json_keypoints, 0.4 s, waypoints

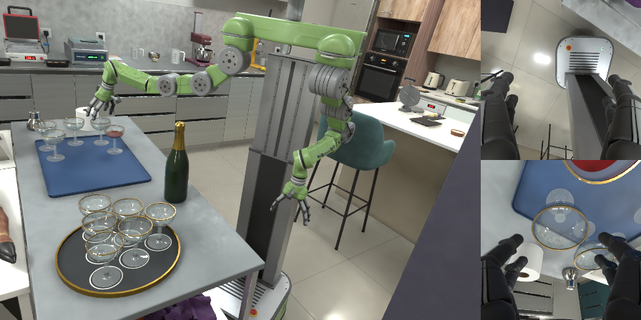R 199 -868 168, 6 -34 -94, 98 18 0, 104, tips 19 -60 147, 18 60 147, -18 60 147, -18 -60 147. L 132 186 5, 0 0 -100, 0 -100 0, 126, tips 18 74 147, 18 -74 147, -18 -74 147, -18 74 147. Base. Camera 1277 480 744, -82 -40 -42, -49 86 14
{"right": {"points": [191.2, -827.8, 280.2, 137.6, -879.2, 167.3, 260.0, -857.4, 167.8], "thumb": [18.6, -60.2, 147.1], "index": [18.4, 60.1, 146.6], "middle": [-18.4, 59.7, 146.9], "ring": [-18.4, -60.3, 146.6]}, "left": {"points": [131.8, 185.5, 125.3, 131.9, 112.6, 5.3, 131.9, 258.7, 5.4], "thumb": [18.4, 74.0, 146.6], "index": [18.4, -74.1, 146.5], "middle": [-18.4, -74.1, 146.5], "ring": [-18.4, 74.1, 146.5]}, "base": [0.0, 0.0, 0.000]}

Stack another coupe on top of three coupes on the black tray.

{"right": {"points": [192.3, -825.9, 240.7, 141.2, -876.7, 128.2, 256.9, -857.0, 128.0], "thumb": [18.6, -55.2, 147.1], "index": [18.4, 54.6, 146.6], "middle": [-18.4, 55.2, 146.9], "ring": [-18.4, -54.3, 146.6]}, "left": {"points": [132.0, 185.6, 125.3, 131.9, 112.6, 5.4, 131.9, 258.7, 5.3]}, "base": [0.0, -0.1, 0.000]}
